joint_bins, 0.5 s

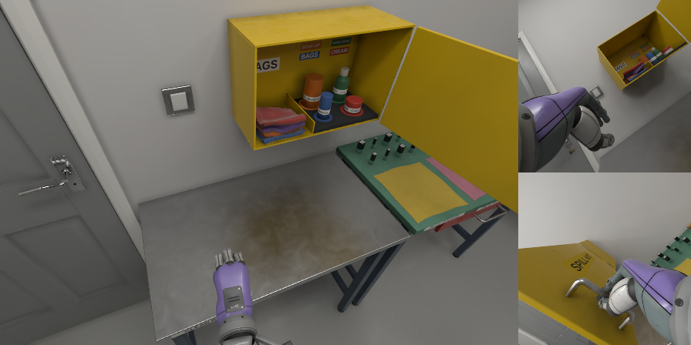R joints 30 50 52 93 115 -79 44, 418 -451 399, 29 96 0, 96 -29 0, 0, tips 16 43 123, 22 51 126, 5 45 123, -12 46 121. L joints 81 84 -69 133 -10 -39 93, 534 254 252, 70 -12 -71, -70 11 -71, 22, tips 15 -28 124, 21 -65 125, 4 -66 125, -12 -66 122. Torso joints 425. Base. Camera 258 321 824, 65 -28 -70, -37 -93 2

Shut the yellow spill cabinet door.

108 105 124 203 111 160 167 1 128 128 128 128 128 128 128 128 128 129 127 127 128 128 128 128 128 128 128 60 128 128 128 128 128 128 128 128 128 128 128 128 128 128 128 128
